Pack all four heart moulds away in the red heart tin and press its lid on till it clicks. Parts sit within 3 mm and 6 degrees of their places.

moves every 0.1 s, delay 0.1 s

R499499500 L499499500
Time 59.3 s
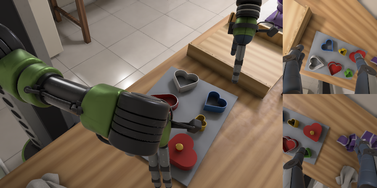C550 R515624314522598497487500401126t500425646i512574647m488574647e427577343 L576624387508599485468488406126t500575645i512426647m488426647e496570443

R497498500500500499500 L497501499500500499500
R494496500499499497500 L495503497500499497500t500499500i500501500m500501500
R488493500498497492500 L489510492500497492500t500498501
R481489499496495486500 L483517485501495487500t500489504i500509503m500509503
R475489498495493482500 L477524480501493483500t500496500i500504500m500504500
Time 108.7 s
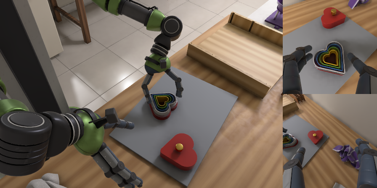C550 R496620311571570498508489401126t500425646i512574647m488574647e397589355 L522659384521572434403509479090t500554646i512447647m488448646e452590458

L505484455509481506500t500488500i500512500m500512500
L506491450510478507500t500498500i500502500m500502500
L506495448510477508500t500494500i500505500m500505500
L506497448509477508500t500494500i500506500m500507500
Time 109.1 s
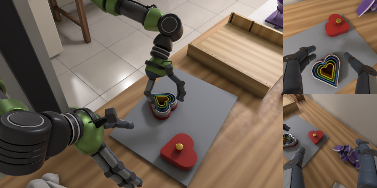C550 R496620311571570498508489401126t500425646i512574647m488574647e397589355 L524653372528579446408507462071t500544646i512456647m488457646e454590454

L506498448509477509500t500488500i500512500m500512500
L506498448508478509500t500488500i500512500m500512500
L506497448507478510500t500488500i500512500m500512500
L506498449507478510500t500496500i500504500m500503500
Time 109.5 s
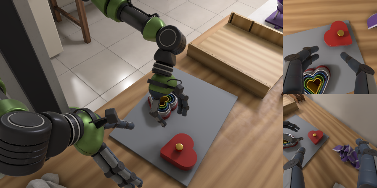C550 R496620311571570498508489401126t500425646i512574647m488574647e397589355 L527653356531587462419504441052t500535646i512465647m488466647e461587444

L506499452506479510500t500495499i500504499m500504499
L505501458505482509500t500496500i500504500m500503500
L503503471503487506500i500505500m500505500
L501504484i500504500
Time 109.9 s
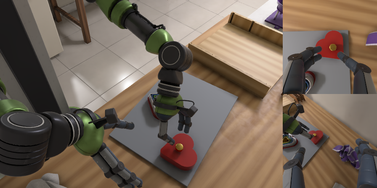C550 R496620311571570498508489401126t500425646i512574647m488574647e396589356 L529654341529593476435501424038t500527645i512472646m488472646e469580430

L500504494t500496499
R499499502 L500503499500499501500t500499500i500501500m500499500
Li500501500m500501500
Lt500501500
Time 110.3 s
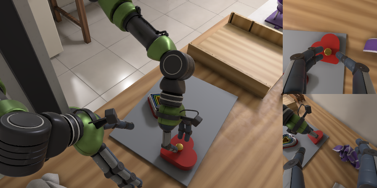C550 R496620311571570498508489401126t500425646i512574647m488574647e396589356 L530655336527594479439500420031t500524645i512475646m488476646e472577425

Lt500501500m500501500
hold
L499499501
hold
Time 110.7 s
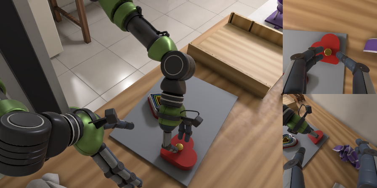C550 R496620311571570498508490401126t500425646i512574647m488574647e396589356 L530655336527594479440500420032t500525645i512476646m488476646e472576425

hold
L499500501
L499501501
L499504501
L499507501
L499512501
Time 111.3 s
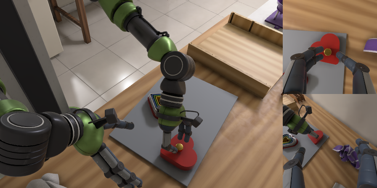C550 R496620311571570498508489401126t500425646i512574647m488574647e396589356 L530656336527594479439500420032t500525645i512476646m488476646e472576425

L500514501t500497500i500503500m500503500
L499515502t500494498i500505499m500504499
L500512501t500497500i500503500m500502500
L499508502t500496500i500504500m500504500
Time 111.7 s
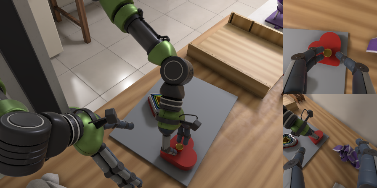C550 R496620311571570498508489401126t500425646i512574647m488574647e396589356 L530660336527594479439500420027t500522645i512478646m488478646e474575423

L499505501t500499500i500501500m500501500
Lt500490496i500508497m500508497
L499501501t500481491i500515494m500515494
Lt500478489i500518493m500518493
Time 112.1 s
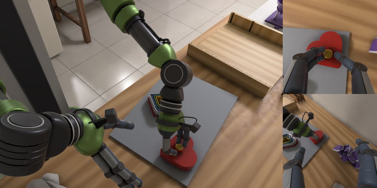C550 R496620311571570498508489401126t500425646i512574647m488574647e396589356 L530663336527594479440500420020t500518644i512481646m488481646e474574422

Lt500486494i500513496m500512496
Lt500484493i500515495m500514495
hold
Lt500483492i500515494m500515495
Lt500482492i500516494
Lt500481492
Lt500481491m500516494
Lt500480491i500517493
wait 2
L500495501
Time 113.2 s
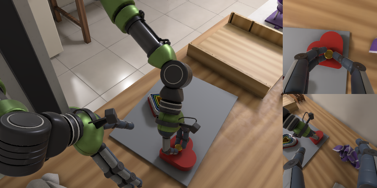C550 R496620311571570498508489401126t500425646i512574647m488574647e396589356 L530663336527594479440500420012t500514643i512485645m488485645e475574422

L499488501
L499475503
L498465506500502500500
L496465518500507499500
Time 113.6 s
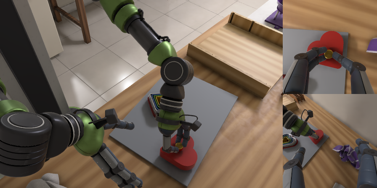C550 R496620311571570498508490401126t500425646i512574647m488574647e396589356 L530659336527594479439500420012t500514643i512484645m488485645e473575423

L494472530500512500500
L492483543500517500500
L491491551500520500500
L490496555500522500500
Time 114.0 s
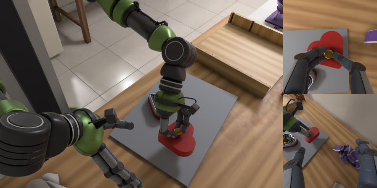C550 R496620311571570498508490401126t500425646i512574647m488574647e396589356 L528650345524594476430500429012t500514643i512484645m488485645e469581432

L489499557500523500500
L489499557500523500500
L489500557500523500500
L489500556501523500500
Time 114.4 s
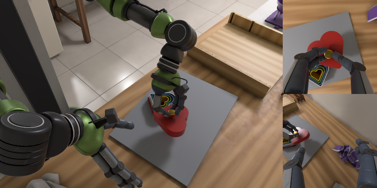C550 R496620311571570498508490401126t500425646i512574647m488574647e396589356 L525650362518594470415500448012t500514643i512484645m488485645e464585442

L489500556501523501500
L490501552501521501500
L491502546500519501500
L493503533500514500500
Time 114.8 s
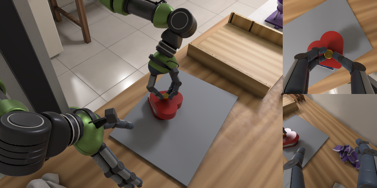C550 R496620311571570498508489401126t500425646i512574647m488574647e396589356 L521650379510594467405500470012t500514643i512484645m488485645e461588449

L495504520
L497503509
hold
hold
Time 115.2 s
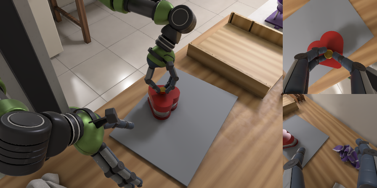C550 R496620311571570498508489401126t500425646i512574647m488574647e396589355 L520651385507594466402500479012t500514643i512484645m488485645e459588452

hold
hold
L499500500503499499500
L498500500505498498500
L498502500
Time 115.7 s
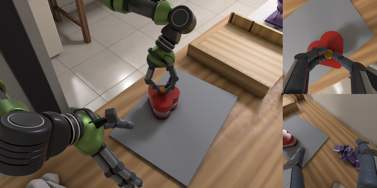C550 R496620311571570498508489401126t500425646i512574647m488574647e396589355 L520652386508594468402501479012t500514643i512484645m488485645e459588452

L498504500
L499507500
L499510501
L499511501
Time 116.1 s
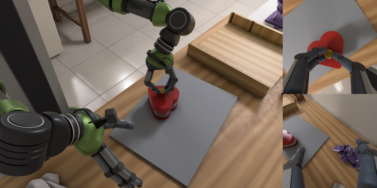C550 R496620311571570498508489401126t500425646i512574647m488574647e396589356 L519653385509595471403503478012t500514643i512484645m488485645e459588451

L499511501t500482491i500518492m500517493
L500511501
L499510501
L499509501
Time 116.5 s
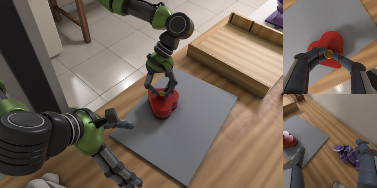C550 R496620311571570498508489401126t500425646i512574647m488574647e396589356 L519657385509595471403502478012t500514643i512484645m488485645e459588451

L499508501
hold
hold
hold
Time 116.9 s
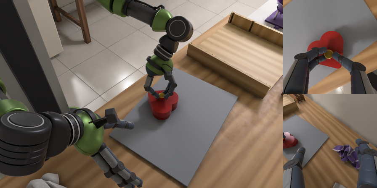C550 R496620311571570498508489401126t500425646i512574647m488574647e396589356 L519659385509595471403503478012t500514643i512484645m488485645e460588451

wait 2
L499502500
L499504500
L499506500
L499508501
L499510501
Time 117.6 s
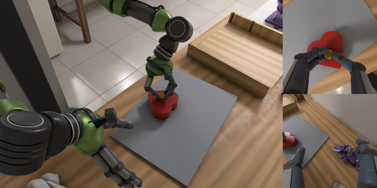C550 R496620312571570498508489401126t500425646i512574647m488574647e396589355 L519660385509595471403503478012t500514642i512484645m488485645e460588451

L499511501
hold
Lt500480491i500517494m500516494
hold
hold
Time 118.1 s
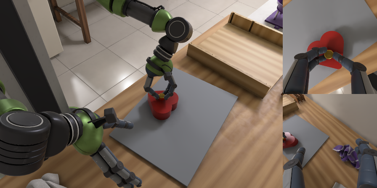C550 R495620311571570498508489401126t500425646i512574647m488574647e397589355 L520660385510595470403503478012t500514642i512485645m488486644e460588451

L499505501
L499501501
L499498501
L499496501
L499495501
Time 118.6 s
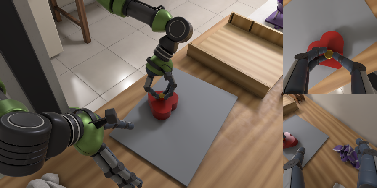C550 R496620311571570498508489401126t500425646i512574647m488574647e397589355 L520660385509595471403503478012t500514642i512485645m488485645e460588451

hold
hold
hold
hold
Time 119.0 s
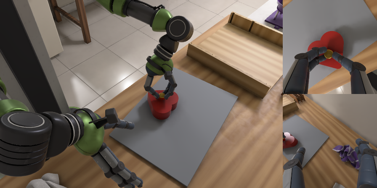C550 R496620311571570498508489401126t500425646i512574647m488574647e396589355 L519659386509595471403503478012t500513643i512484646m488485645e460588451

L500498500
L500498500
hold
hold
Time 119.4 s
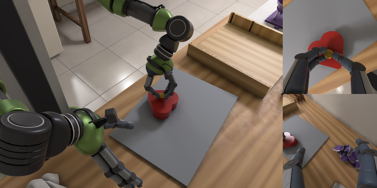C550 R496620311571570498508489401126t500425646i512574647m488574647e396589356 L520659385509595471403502478012t500513643i512484646m488485645e460588451

L499500501i500518492m500517493
L499502501t500486493i500514494m500513495
L499503501t500495498i500505498m500504498
Lt500501500i500499500m500499500
L500502501t500501500i500497500m500498500
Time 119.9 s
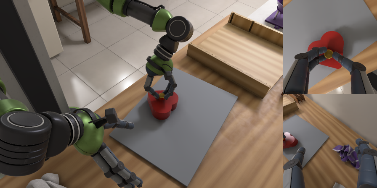C550 R496620311571570498508489401126t500425646i512574647m488574647e396589356 L519659385509595471403502478013t500514643i512484646m488485645e460588451

Lt500502500i500496500m500496500
Lt500503500i500495500m500495500
Lt500508501i500493501m500492501
Lt500511502
